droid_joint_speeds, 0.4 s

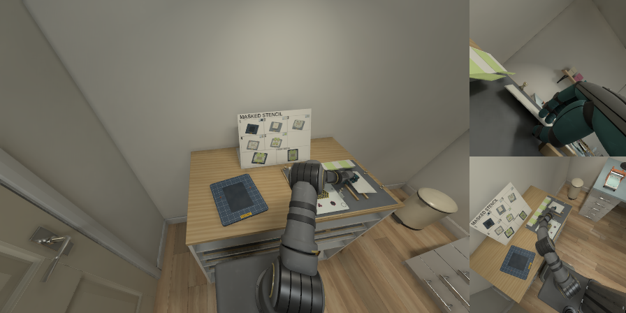R joints 24 60 -25 81 85 -40 -37, 416 -513 28, -3 -61 -79, -4 -79 62, 13, tips 13 27 104, 18 52 105, 4 53 105. Torso joints 580. Base. Camera 22 144 659, 73 -13 -68, -17 -99 0

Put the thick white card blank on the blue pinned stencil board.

[0.03, 0.02, 0.00, -0.05, 0.01, 0.02, -0.03, 0.79, 0.001, -0.003, 0.002, 0.000, 0.000, 0.000, 0.000, 0.002, 0.001, 0.000, 0.000, 0.000, 0.000]
